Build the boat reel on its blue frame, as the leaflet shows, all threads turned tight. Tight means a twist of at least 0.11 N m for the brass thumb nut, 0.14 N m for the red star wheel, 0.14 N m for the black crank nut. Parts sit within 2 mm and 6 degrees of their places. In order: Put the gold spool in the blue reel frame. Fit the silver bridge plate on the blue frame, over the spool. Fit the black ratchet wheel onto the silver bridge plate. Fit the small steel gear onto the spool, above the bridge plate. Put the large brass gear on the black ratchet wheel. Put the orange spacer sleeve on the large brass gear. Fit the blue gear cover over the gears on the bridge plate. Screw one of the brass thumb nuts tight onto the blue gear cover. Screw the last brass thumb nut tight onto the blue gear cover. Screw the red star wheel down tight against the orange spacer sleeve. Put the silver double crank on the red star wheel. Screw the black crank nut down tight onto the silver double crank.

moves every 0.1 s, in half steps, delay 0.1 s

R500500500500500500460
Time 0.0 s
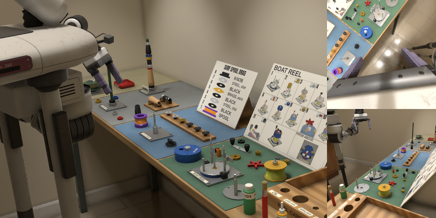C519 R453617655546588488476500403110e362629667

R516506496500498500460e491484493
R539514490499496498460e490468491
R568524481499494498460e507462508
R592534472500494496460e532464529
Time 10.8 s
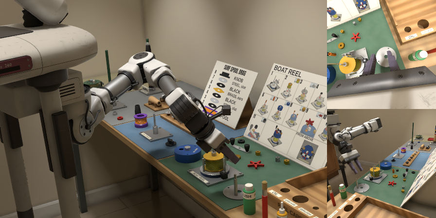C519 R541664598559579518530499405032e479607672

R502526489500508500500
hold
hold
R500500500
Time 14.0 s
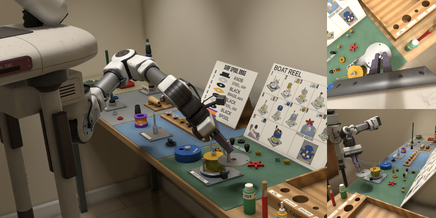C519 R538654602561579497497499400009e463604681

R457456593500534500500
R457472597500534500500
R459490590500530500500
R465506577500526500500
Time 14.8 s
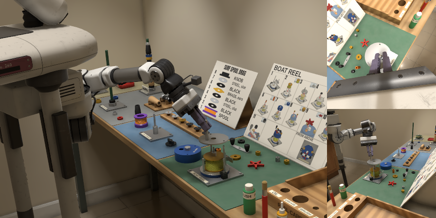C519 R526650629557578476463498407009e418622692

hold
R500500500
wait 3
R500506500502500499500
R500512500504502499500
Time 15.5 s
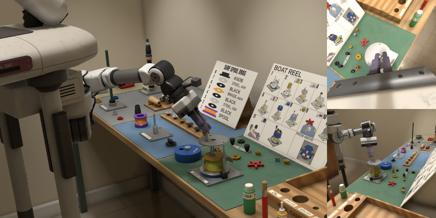C519 R526650629557579476463498407009e418622692

R499514498
R498514501
R498524501
R500536500
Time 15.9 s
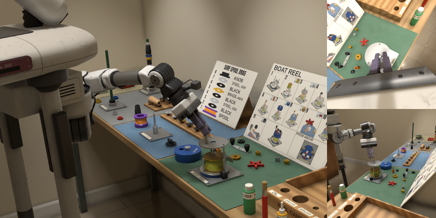C519 R525653629557579477462500407009e418623692

R500542500
R500540500
R500530500
R500520500
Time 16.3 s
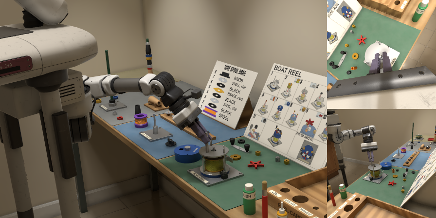C519 R526660629557579477462500407009e417627692

hold
hold
R500502500501500502512
hold
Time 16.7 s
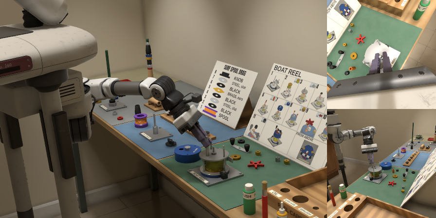C519 R526663629557579477462500407009e417628692

hold
hold
hold
hold
R500474500
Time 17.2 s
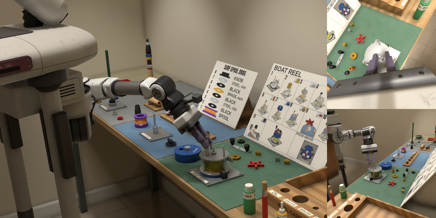C519 R526663629557579477462500407021e417628692

R500446500500500500524
R502430506500496500500
R507436514500492500500
R520462535500486500500
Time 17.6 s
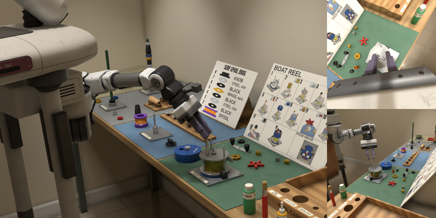C519 R526653630557579478464500407032e418623692

R533492556500478500500
R545518581500468500500
R553532598500462500500
R556540605501460502500
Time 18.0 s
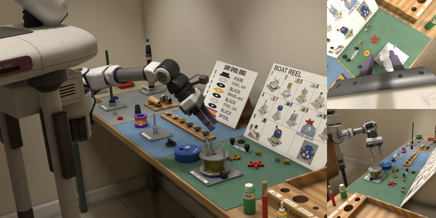C519 R533652642560579488480500402045e419620692

R556546605501458502500
R555550603501458502500
R555552603500458500500
R555554601500458500500
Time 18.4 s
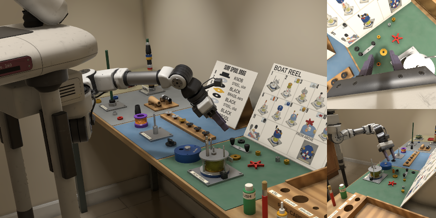C519 R544661663560580504508499400045e424621692

R553556602500458500500
R550558601501458502500
R549560597501458502500
R546560590502460499500
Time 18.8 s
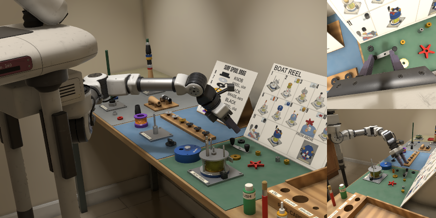C519 R554672683555581520536499407045e433625692

R541558576502464499500
R528552553500474500500
R515544529500484500500
R504528511500492500500
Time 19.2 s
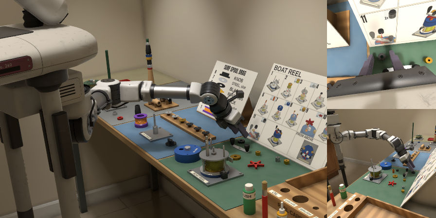C519 R562683697549581531555499417045e443631691

R501512504
hold
R500500500
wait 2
R500500500
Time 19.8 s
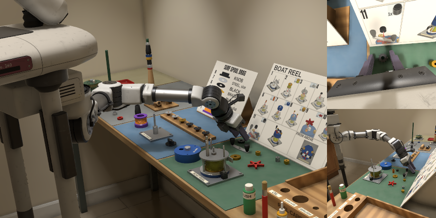C519 R562686698548581533557499418045e444633690

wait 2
R502512499
R502520499500500500460
R502520499500500500460
R502508499500500500460
hold
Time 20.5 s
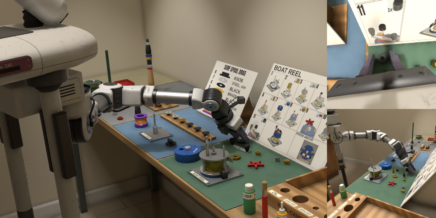C519 R562688698548581533557499418045e445634690

R500500500500500500460
R500500500500500500472
hold
hold
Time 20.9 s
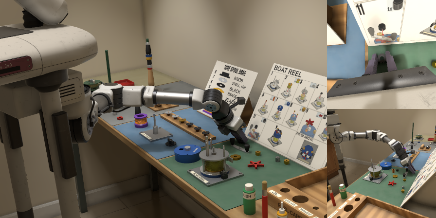C519 R562688697548581533557499418024e445634690

R496474495500498500500
R493448488500496500500
R482426468500494500500
R470420447500494500500
R458424428500494500500
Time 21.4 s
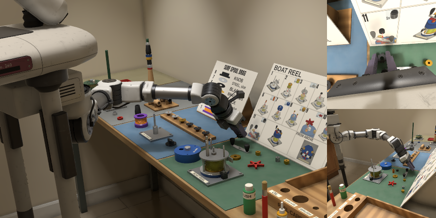C519 R561680695548581534559499419024e444630690

R454430417500492500500
R450438412500492500500
R448444406500492500500
R448450404498492501500
